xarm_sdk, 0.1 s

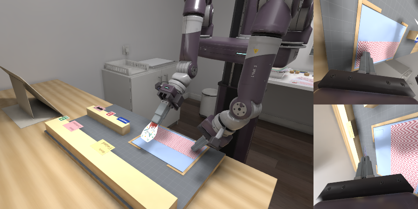R 519 -40 123, 74 3 -67, -67 -4 -74, 0. L 448 83 41, 8 -55 -83, 4 -83 55, 0. Base. Camera 923 337 438, -66 -62 -42, -69 72 2
right.set_servo_cartesian([518.7, -40.2, 123.4, -131.9, -0.7, -87.3])
right.set_gripper_position(3)
left.set_servo_cartesian([448.2, 83.0, 40.7, 146.7, -2.2, 4.5])
left.set_gripper_position(0)
base.move(0.0, 0.0, 0.0)

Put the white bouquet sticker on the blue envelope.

right.set_servo_cartesian([492.9, -12.4, 115.5, -131.9, -0.9, -87.0])
right.set_gripper_position(0)
left.set_servo_cartesian([448.3, 84.4, 32.9, 146.8, -2.2, 4.5])
base.move(0.1, 0.1, 0.0)
